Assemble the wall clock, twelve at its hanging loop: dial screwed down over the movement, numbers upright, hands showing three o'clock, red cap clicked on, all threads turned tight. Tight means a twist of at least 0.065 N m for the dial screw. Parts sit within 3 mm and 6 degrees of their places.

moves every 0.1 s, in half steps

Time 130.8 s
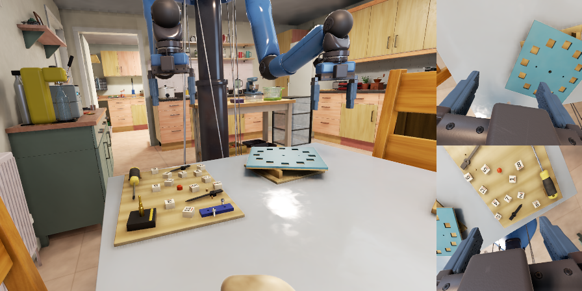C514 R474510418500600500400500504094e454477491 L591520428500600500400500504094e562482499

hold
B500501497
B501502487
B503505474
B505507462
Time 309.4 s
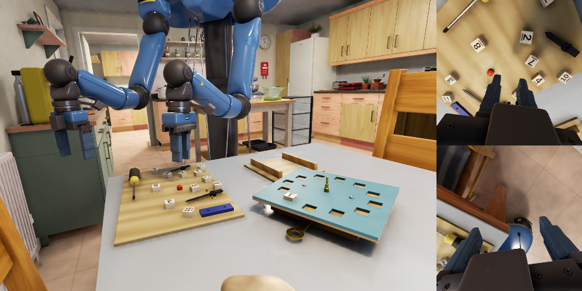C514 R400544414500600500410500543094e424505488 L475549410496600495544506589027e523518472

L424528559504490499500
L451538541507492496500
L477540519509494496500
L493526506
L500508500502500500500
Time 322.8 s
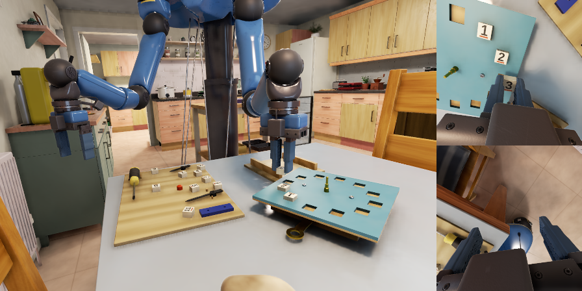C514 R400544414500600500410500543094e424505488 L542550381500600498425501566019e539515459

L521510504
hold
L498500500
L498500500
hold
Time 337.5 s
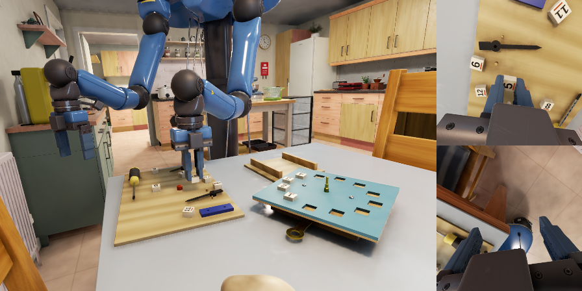C514 R400544414500600500410500543094e424505488 L487556393500600499406500465019e523515463

L522468499498538500500
L528474498498538500500
L534480497496538501500
L538486496496538501500
L538490496496538499500
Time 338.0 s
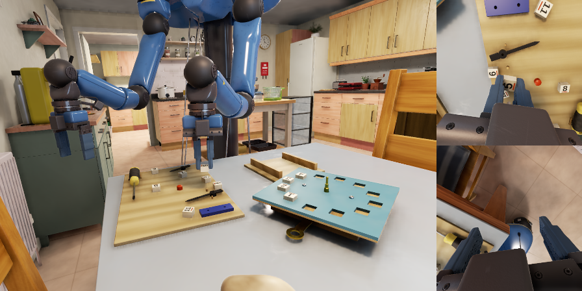C514 R400544414500600500410500543094e424505488 L495549392498600496400498500019e526516464

L538494498498538498500
L540498498498538498500
L540500496497538496500
L540500496497538496500
L542500497497538496500
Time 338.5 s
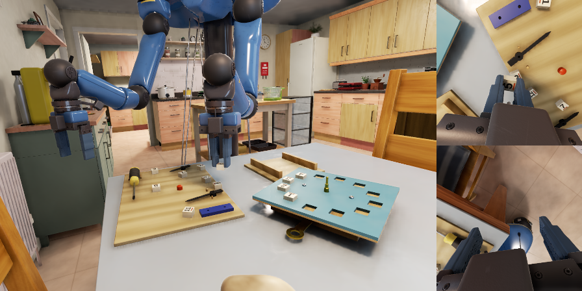C514 R400544414500600500410500543094e424505488 L506548391498600494407501536019e529517466

L542500497498538498500
L540498498498538498500
L540498498499538496500
L540500498499538496500
L540500498499538496500
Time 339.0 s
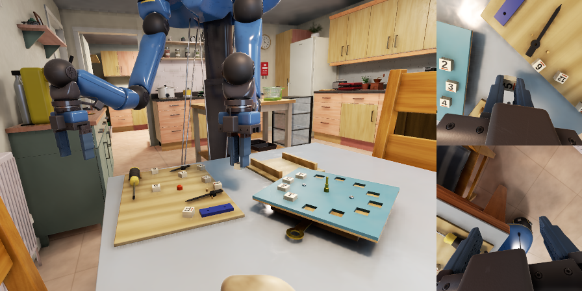C514 R400544414500600500410500543094e424505488 L516548390498600493423503564019e533518468

L540500498499538496500
L540498498497538496500
L540498498497538496500
L542500497499538496500
L542500497501538496500
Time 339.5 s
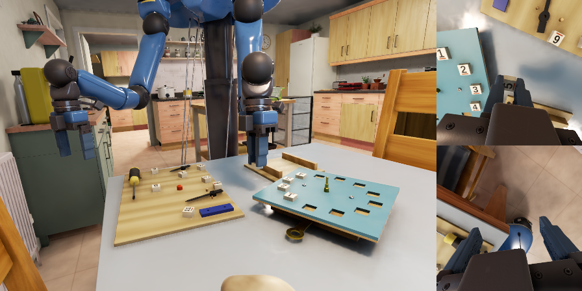C514 R400544414500600500410500543094e424505488 L529548390499600493454506589019e535518468

L540500498499538496500
L540500498499538496500
L540498498499536496500
L540498498499538496500
L540500498501538496500
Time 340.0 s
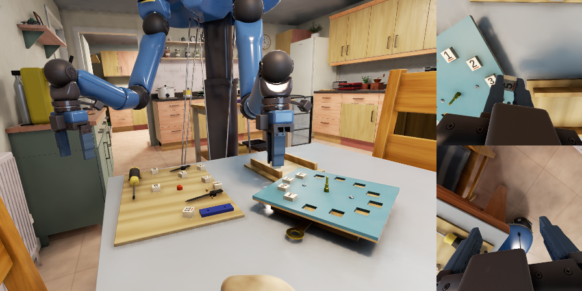C514 R400544414500600500410500543094e424505488 L540548389499600493489507599019e538518468

L540500498501538496500
L540500498501538496500
L540500498499538496500
L540498498499538496500
L540498498501538496500
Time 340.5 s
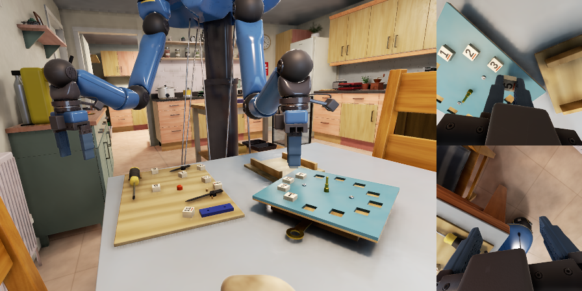C514 R400544414500600500410500543094e424505488 L550549388500600493521507597019e541518466

L540500498501538496500
L540502498502538498500
L541504500504538497500
L541506500504536497500
L536506499504534499500
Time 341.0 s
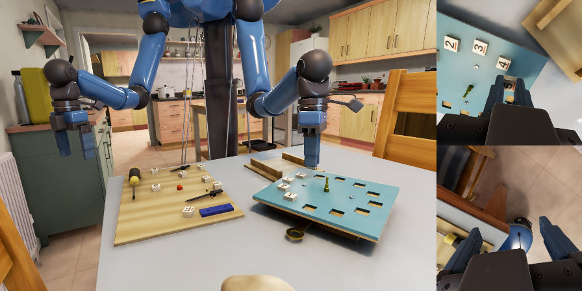C514 R400544414500600500410500543094e424505488 L562549388501600496557503582019e544517464

L526510499506528501500
L515512501508520500500
L507506503504510501500
hold
L498498500500500500500
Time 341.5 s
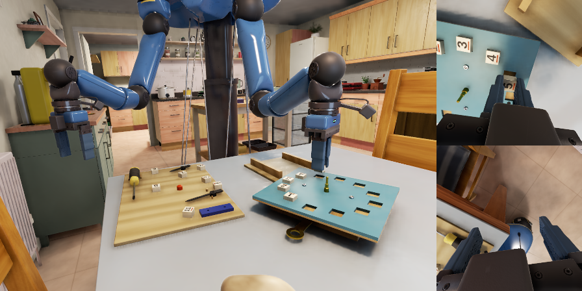C514 R400544414500600500410500543094e424505488 L566551388499600500570501572019e546516461

L498500500
L500502500
L500510500
L500520500
L500522500
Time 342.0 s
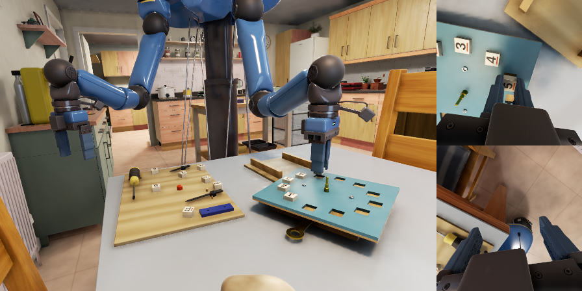C514 R400544414500600500410500543094e424505488 L566554388499600500570500572019e545516462

L500520500
L500518500
L500520502
L500518500
hold
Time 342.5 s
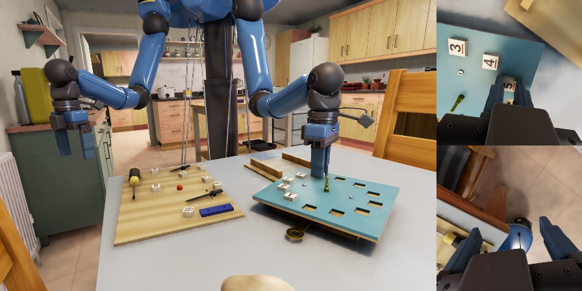C514 R400544415500600500410500543094e424505488 L566557388500600500570500572019e545516462

hold
hold
L498508500
L498502500500500500511
L498500500
hold
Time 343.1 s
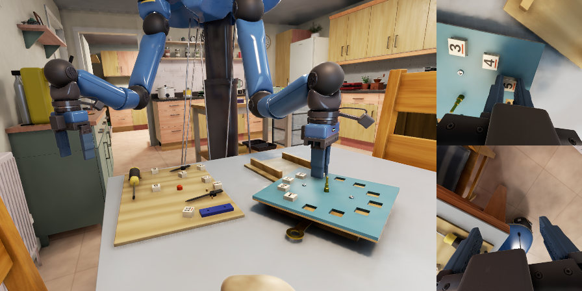C514 R400544414500600500410500543094e424505488 L566557388500600500570500572024e545516462

hold
L500496502
L500480500496502499500
L494464499491504498494
L466462503491510498500
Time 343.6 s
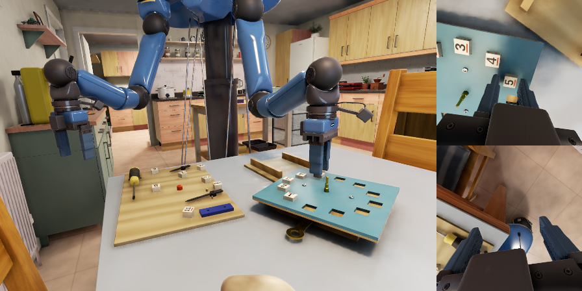C514 R400544414500600500410500543094e424505488 L565553387501600497571502571030e545517463

L436468507496516499500
L414480508496520499500
L402492510496522501500
L398498511498522500500
L396500511498522500500
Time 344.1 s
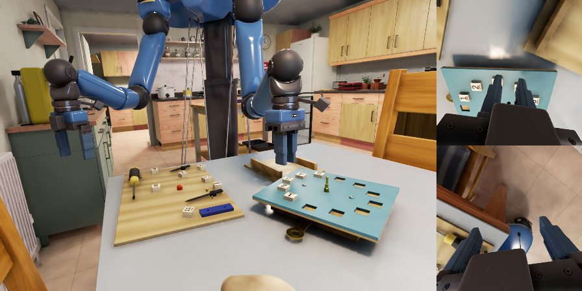C514 R400544414500600500410500543094e424505488 L543548390501600493582504557024e538518469

L396502511498522502500
L396500511500522502500
L397500513500522502500
L399504513502522502500
L404518512504522501500
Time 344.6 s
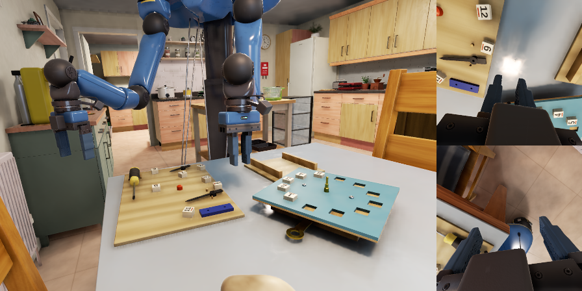C514 R400544414500600500410500543094e424505488 L514549393499600493592504538024e532519470

L416530509506520501500
L447538509508516498500
L477536507510512498500
L495524503508506498500
hold
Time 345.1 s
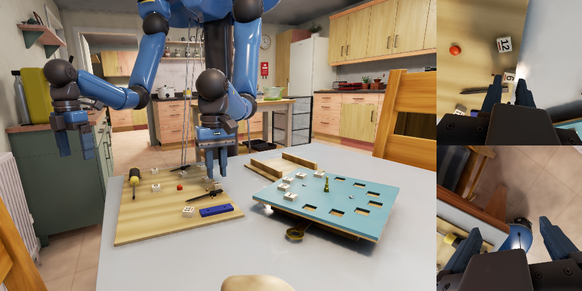C514 R400544414500600500410500543094e424505488 L501557395500600500597500526024e529518468

hold
hold
L500512500
L500526500
L500530500
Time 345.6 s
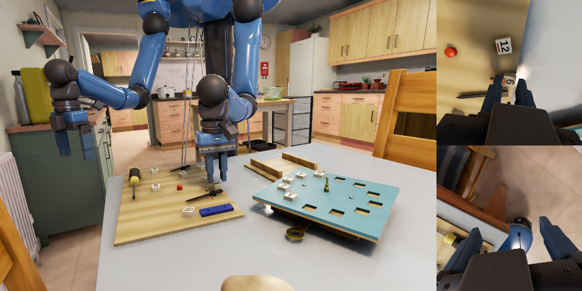C514 R400544414500600500410500543094e424505488 L501561395500600501597500526024e529518468

L502524500
L502514500
hold
hold
L498498500500500500475
hold
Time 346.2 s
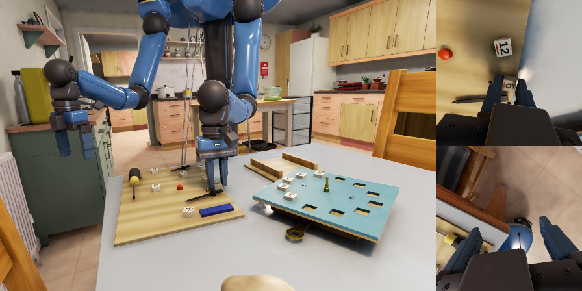C514 R400544414500600500410500543094e424505488 L502563395500600501597500526024e529518469

L500500500
hold
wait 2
L500498502
L500486502500496500500
L500472500498492500500
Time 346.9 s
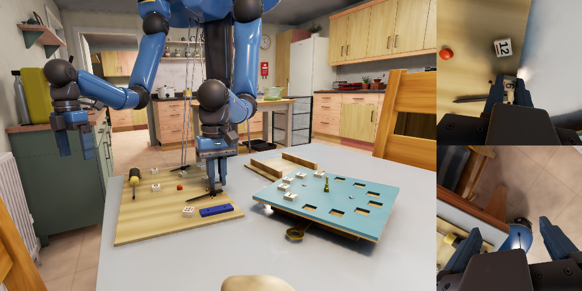C514 R400544414500600500410500543094e424505488 L502562395500600501596500527019e529518469

L502468500498480500500
L504470499498470502500
L508472498498466502500
L509474496498464500500
L514476497496462501500
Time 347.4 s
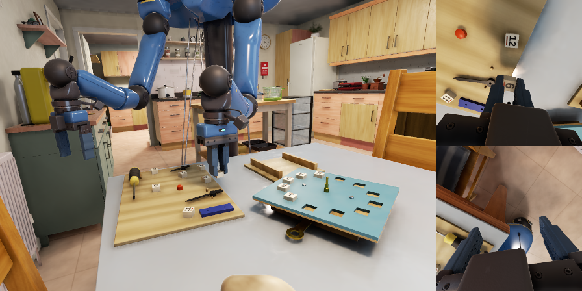C514 R400544414500600500410500543094e424505488 L503555395499600499588502548019e529518468

L518478496496462503500
L523480495496462503500
L525484495496462503500
L527488494496462503500
L527492494498464502500
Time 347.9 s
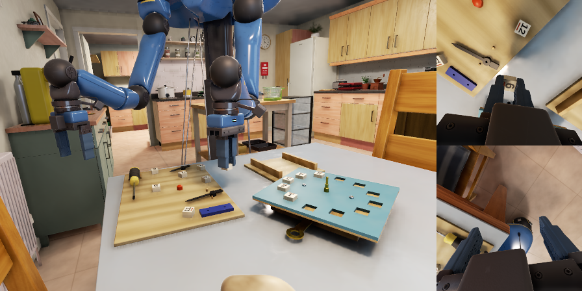C514 R400544414500600500410500543094e424505488 L509549393498600494561506579019e531518469

L527494494498464502500
L529496494498462502500
L530498496500462502500
L530498496500464500500
L529498494500464500500
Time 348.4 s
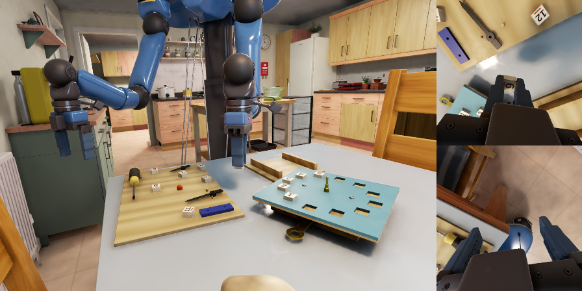C514 R400544414500600500410500543094e424505488 L516548392498600493534508594019e533518469

L529500494500462502500
L530500496500462502500
L530500496500462502500
L530500496500462502500
L530500496500464502500
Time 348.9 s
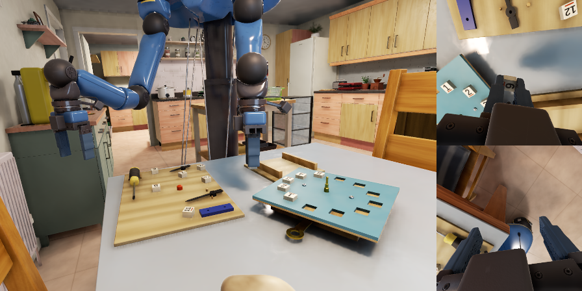C514 R400544414500600500410500543094e424505488 L525549391499600493498507600019e535518469

L527498494500464502500
L527498494500462502500
L530500496500462502500
L530500496500464502500
L530498496500464502500
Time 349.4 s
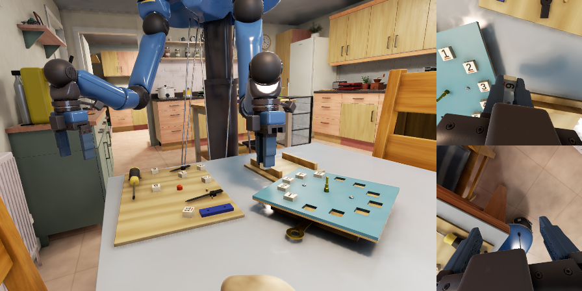C514 R400544414500600500410500543094e424505488 L533549389499600493460506591019e536518468

L530498496500462502500
L530500496502462502500
L529500494502462502500
L529500494500464500500
L530500496500464500500
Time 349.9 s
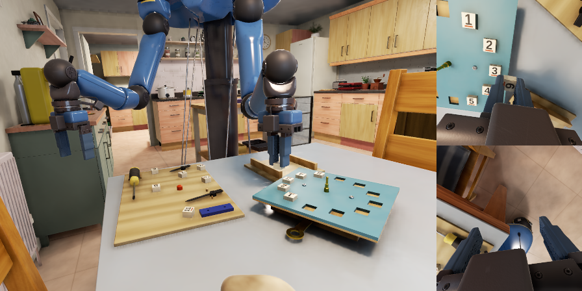C514 R400544414500600500410500543094e424505488 L542549387500600494430505571019e538518466

L530498496500462502500
L530498496500462502500
L528500496500462502500
L530500496500464502500
L530500496500464502500
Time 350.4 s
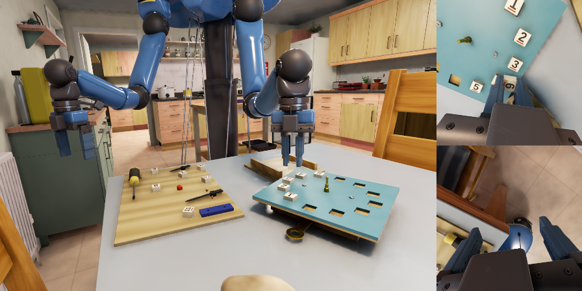C514 R400544414500600500410500543094e424505488 L550548386500600494409503542019e540517464

L530500496500462502500
L527498494500462500500
L529498494502462500500
L530500496502464502500
L530500498502464502500
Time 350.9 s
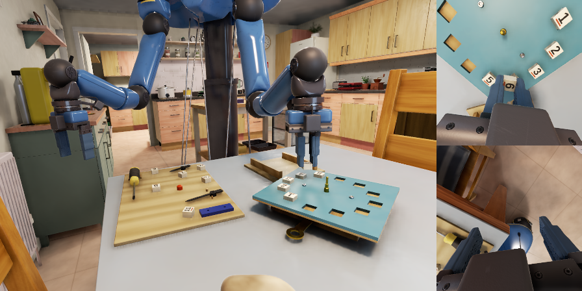C514 R400544414500600500410500543094e424505488 L558549385501600496400501508019e543516462

L530500496500462502500
L530498496500462502500
L528498496500462502500
L528500496502464500500
L530502496502464500500
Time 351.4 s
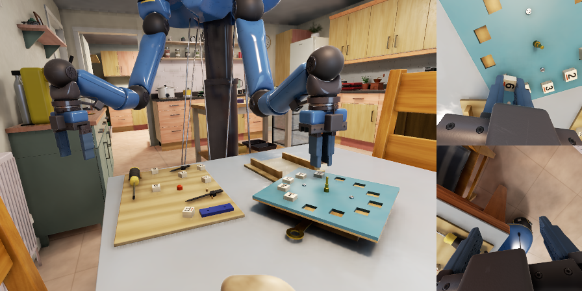C514 R400544414500600500410500543094e424505488 L565549384501600497403500475019e546515459

L529500494502462502500
L530502496502462502500
L528504496502464500500
L528506496500464500500
L526506497500464500500
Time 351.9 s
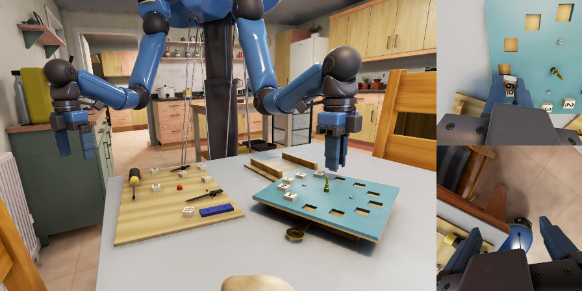C514 R400544414500600500410500543094e424505488 L573549382501600499418500443019e549513456

L518510498500472500500
L510510498500482500500
L502506500500490500500
L500500500
hold
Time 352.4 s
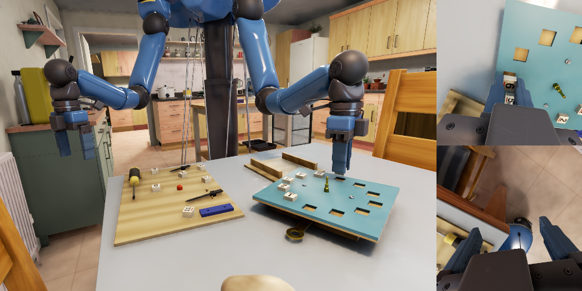C514 R400544414500600500410500543094e424505488 L576552382501600499430500428019e550513455

hold
L500510502
L500520502
L500522502
L500520500
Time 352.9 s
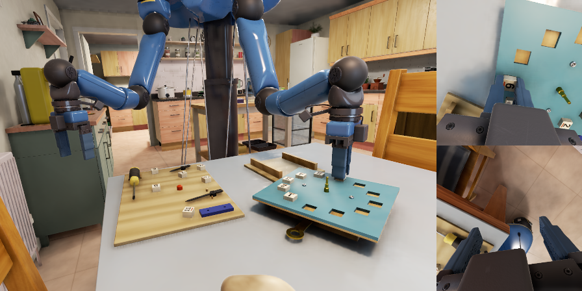C514 R400544414500600500410500543094e424505488 L576555382501600500430500428019e550513456

L500520500
L500520500
L500518500
hold
hold
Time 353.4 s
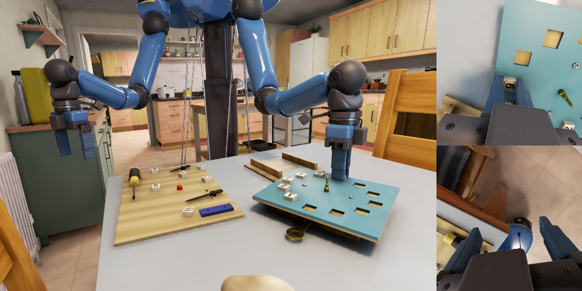C514 R400544415500600500410500543094e424505488 L576557382501600499430500428019e550513456

L500508500
L500502500500500502511
L500500500
hold
hold
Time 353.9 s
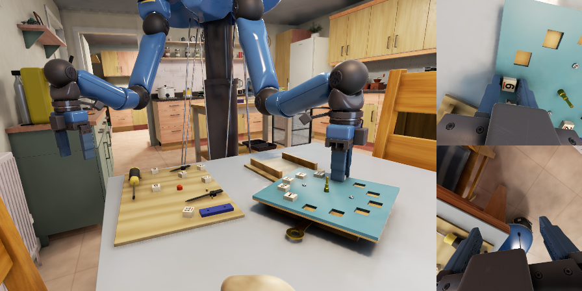C514 R400544414500600500410500543094e424505488 L576557382500600500430500428030e550513456

hold
hold
L500496500
L498480500500500498500
L491462504497500496500
L462460514493502497500
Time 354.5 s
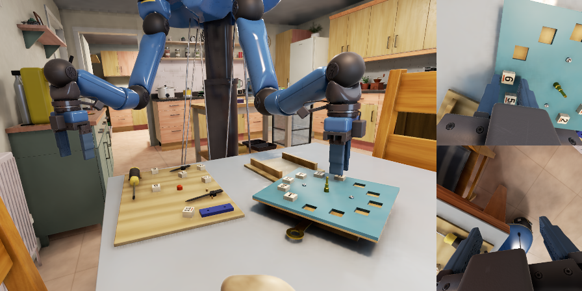C514 R400544414500600500410500543094e424505488 L575553382501600498430500428030e549513456

L432468524494502499500
L411482533496500501500
L399494535496500501500
L395500536494502501500
L398500538494502501500
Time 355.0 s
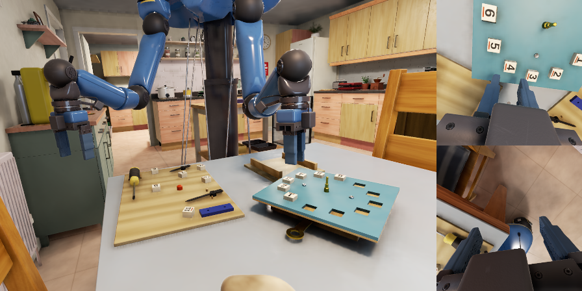C514 R400544414500600500410500543094e424505488 L551548391502600493429496429030e540518469

L396500538496500503500
L394500539497500505500
L396500538
L396500538499502504500
L395500536
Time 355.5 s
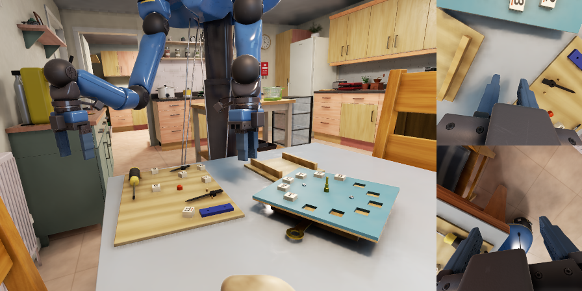C514 R400544414500600500410500543094e424505488 L520548402499599490429492430030e535520480

L393500537501500506500
L394500539501500506500
L394500539501502504500
L394500539503502504500
L396502538503502505500
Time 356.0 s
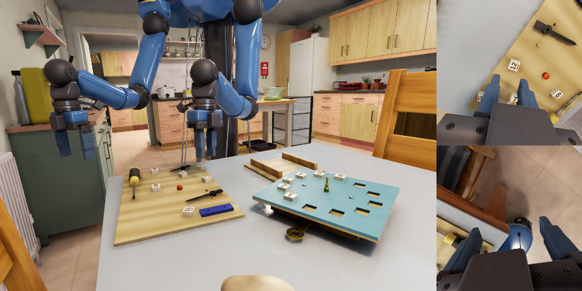C514 R400544414500600500410500543094e424505488 L491548413496600491428491431030e532520482

L399514537505502503500
L411528533508500498500
L441538522511500496500
L472540512513500493500
L491526506509500494500
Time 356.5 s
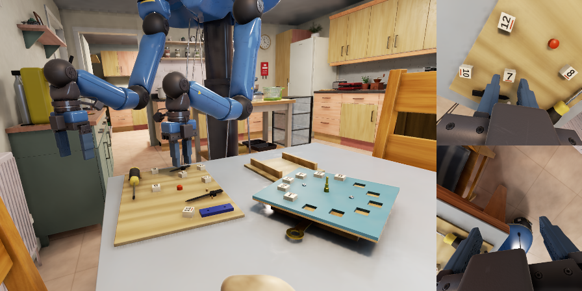C514 R400544414500600500410500543094e424505488 L475556420500600499428500431030e526519478

L498508500
hold
hold
L500514500
L500528500
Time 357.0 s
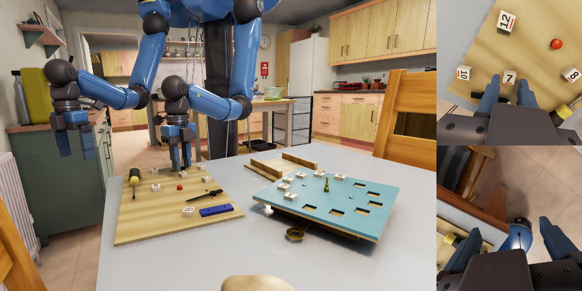C514 R400544415500600500410500543094e424505488 L475559419501600500428500431030e526519478

L500530500
L500524502
L500514502
hold
hold
L500498500500500500469
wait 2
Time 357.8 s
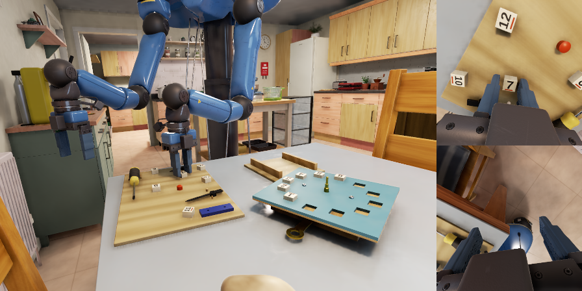C514 R400544414500600500410500543094e424505488 L475563420501600500428501431030e527520479

hold
L500500500
hold
L500496500498502500500
L500478498495504505500
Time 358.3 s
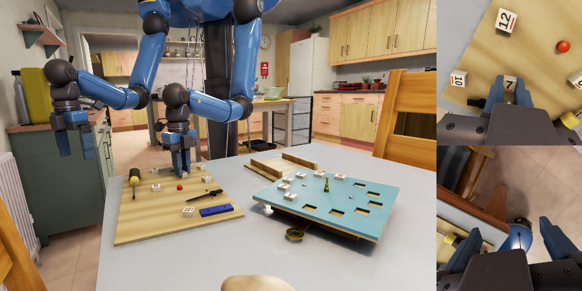C514 R400544414500600500410500543094e424505488 L475563420500600499427500431019e527520479

L503458495491508508500
L522442489491518506500
L545436480494530501500
L569454467494534499500
L587476457493536497500
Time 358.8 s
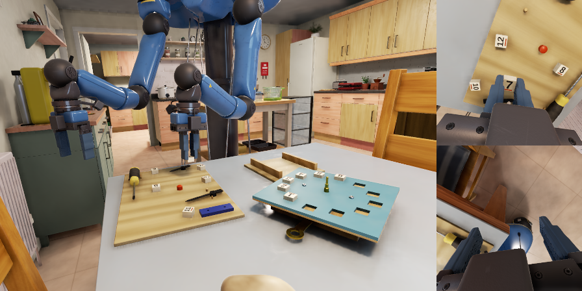C514 R400544415500600500410500543094e424505488 L484549415495600493415492448019e530520480

L599492455493538495500
L601500456494538493500
L601502456496538493500
L601500454498538492500
L599500455498538492500
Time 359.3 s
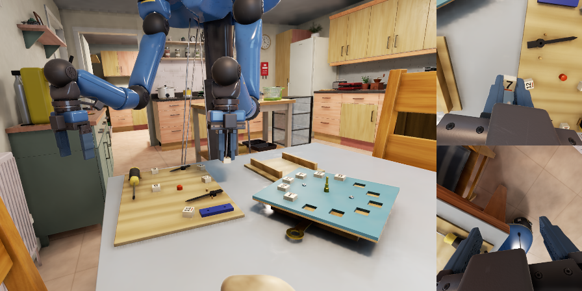C514 R400544415500600500410500543094e424505488 L511548403496600491402495481019e534520479

L599500457498538492500
L601502456500538492500
L601500454502538491500
L601500456502538491500
L601500456503538493500
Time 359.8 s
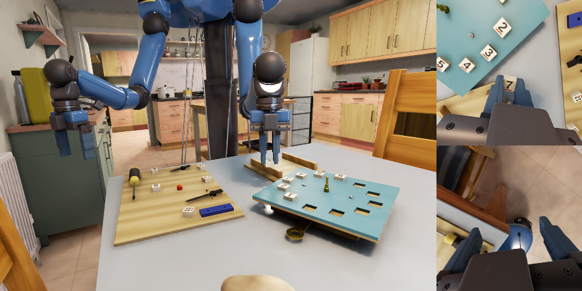C514 R400544414500600500410500543094e424505488 L538548391500600492402501518019e537519470

L601502456503538495500
L601500454505538497500
L601500454505538497500
L599500457505538497500
L598502459504538499500
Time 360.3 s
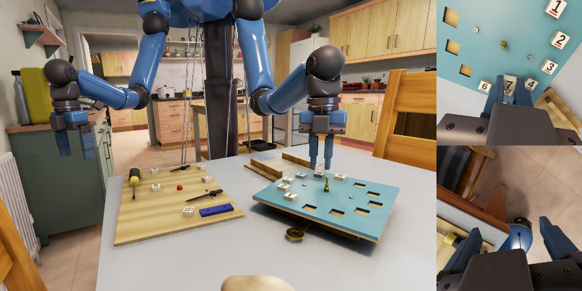C514 R400544414500600500410500543094e424505488 L566549379500600497414501551019e547513455

L592504460502536500500
L569512469502528500500
L545516480502520498500
L521512492500510498500
L505504497
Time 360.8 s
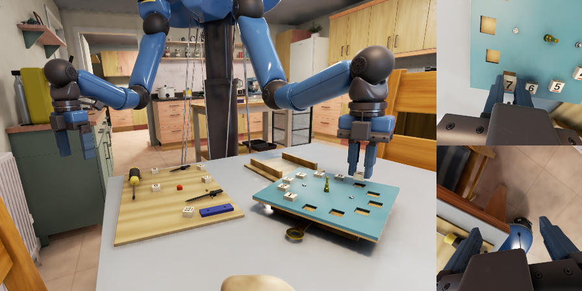C514 R400544414500600500410500543094e424505488 L582552372500600499428500570019e554508446

L500498500500500500500
hold
L500502500
L500512500
L500520500
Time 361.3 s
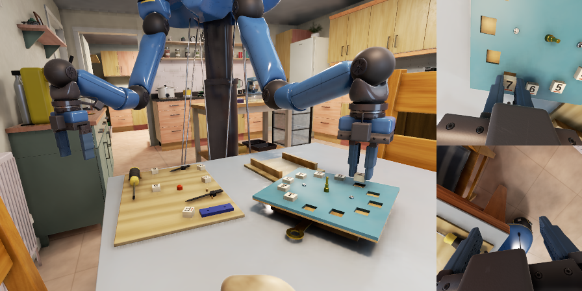C514 R400544414500600500410500543094e424505488 L582553372500600499428500570019e554507446

L500520500
L500518500
L500518500
L498522500
L498518500
